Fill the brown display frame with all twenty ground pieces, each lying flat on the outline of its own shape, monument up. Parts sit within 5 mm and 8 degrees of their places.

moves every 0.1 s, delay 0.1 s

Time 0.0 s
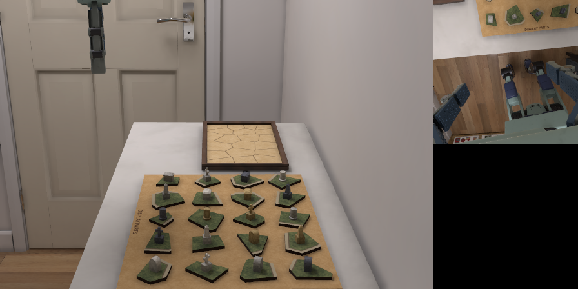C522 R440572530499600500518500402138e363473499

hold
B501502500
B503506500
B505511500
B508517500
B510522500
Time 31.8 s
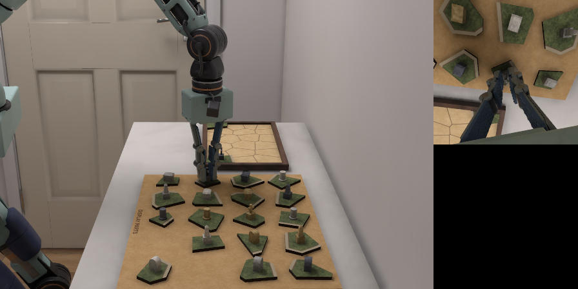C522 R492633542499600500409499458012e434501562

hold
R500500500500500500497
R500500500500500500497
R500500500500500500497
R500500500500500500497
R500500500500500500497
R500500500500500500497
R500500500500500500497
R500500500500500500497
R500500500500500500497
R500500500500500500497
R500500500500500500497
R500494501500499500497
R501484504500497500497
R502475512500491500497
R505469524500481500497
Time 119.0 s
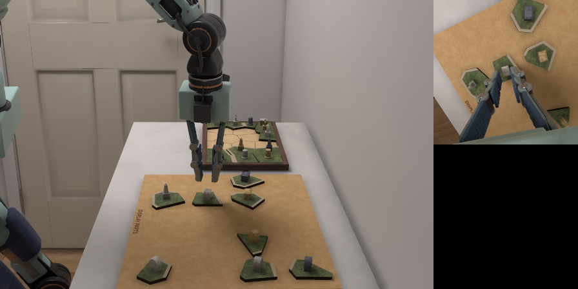C522 R492623519501599510599500488021e426496524

hold
R500510501500500500506
R500519501
R500523500500500501500
R500521500
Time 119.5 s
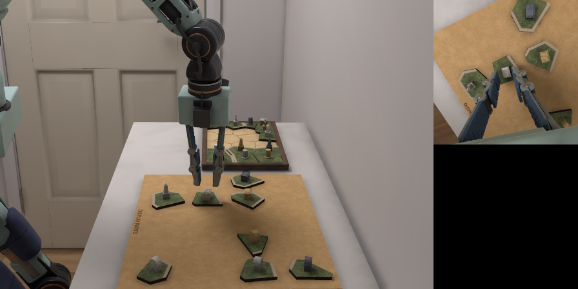C522 R492628520501599510599501488027e429499523

R500513500
hold
hold
hold
R500500500500500500484
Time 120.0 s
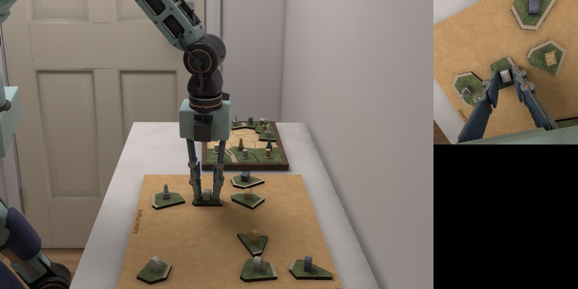C522 R492633520500599510599501488027e430501523

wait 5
R500500500500500500495
R500500500500500500504
hold
hold
R500489500
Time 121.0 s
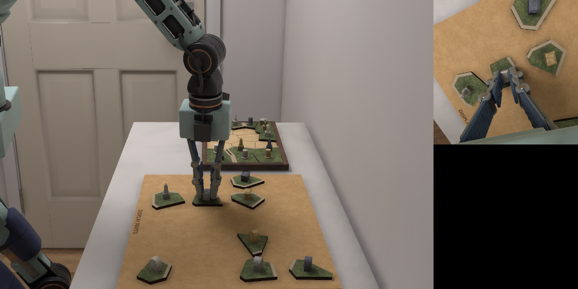C522 R492633520500599510599501488015e430501523

R501477502500501500500
R505465510500506500500
R509462521500512500500
R516473537500521500500
R522488550500529500500
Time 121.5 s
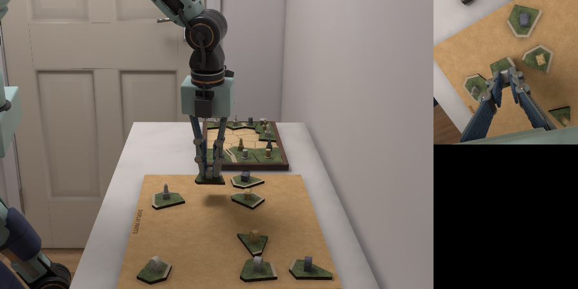C522 R494620524501599510598501479015e426495528

R526498559500533501500
R528500561500535500500
R528500563500537500500e513510548
R527501563500537500500
R528501564500537499500
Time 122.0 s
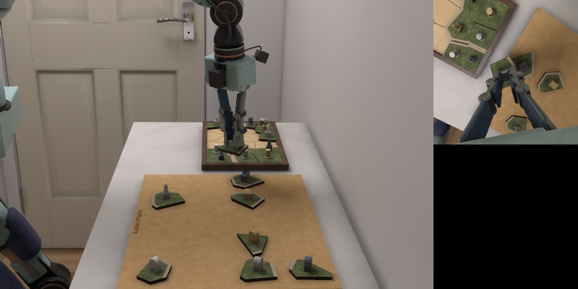C522 R510617558506600506563501422015e433499554

R528500563500537499500
R528500563500537499500
R526503559500535499500
R522514550500530499500
R517525537501523499500
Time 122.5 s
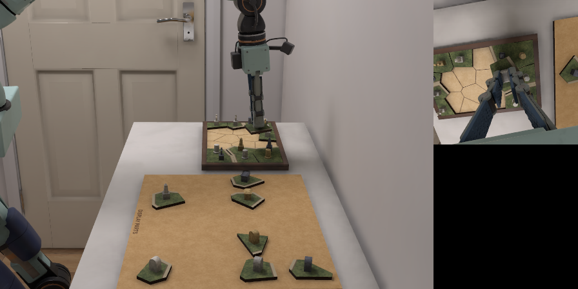C522 R525618591509600499501499400015e440516578

R511529521501514499500
R505525509501506499500
R502515502
hold
hold
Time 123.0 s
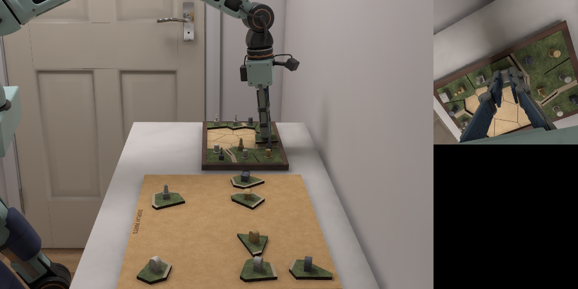C522 R529629599510599497483499401015e443525583

hold
hold
hold
R499503499
R499506499
R500506500
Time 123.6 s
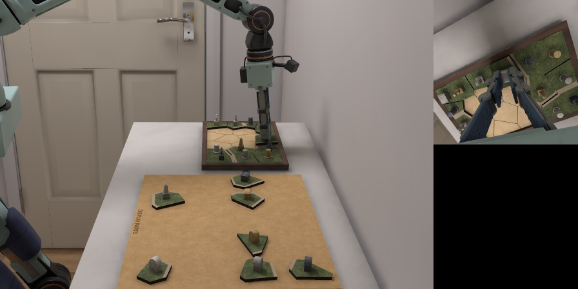C522 R528630599510599497483499401015e443525582

R501504500
R501503500
R501503500
R501503500
R501502500
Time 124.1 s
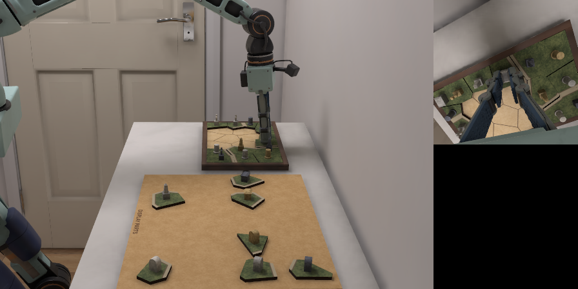C522 R529632599510600497483499401015e444527582

hold
hold
R501502500500500500510
R501501500500500500508
hold
hold
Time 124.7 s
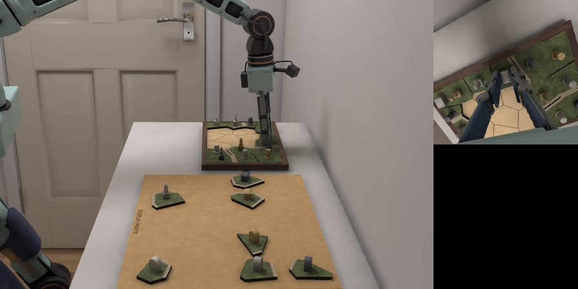C522 R529633599510599497483499401023e444527582

hold
hold
R500495500
R499486500
R497477496500497501500
R493470489500492501500
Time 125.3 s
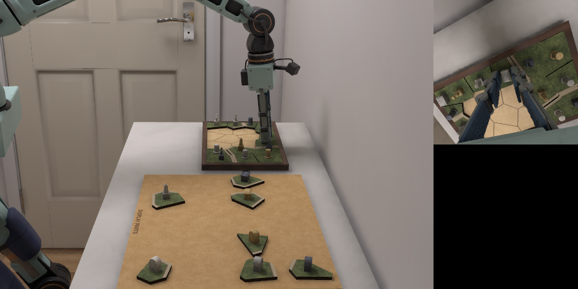C522 R529630599510600497483499401023e444526582

R485474478500485501500
R476485467500476501500
R470496457500469502500
R467500452499466502500
R464500448499464502500
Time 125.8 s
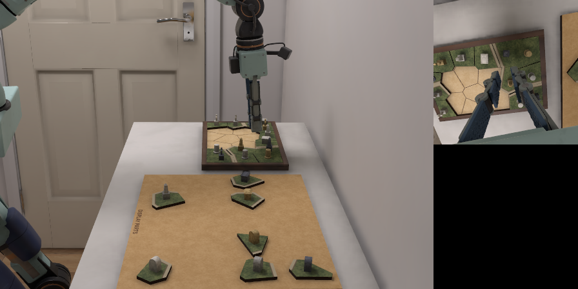C522 R517620582507600501524499403023e436505568

R463499448499463502500
R464500449499463502500
R464500449498462502500
R464500449498463502500
R463500448498463502500
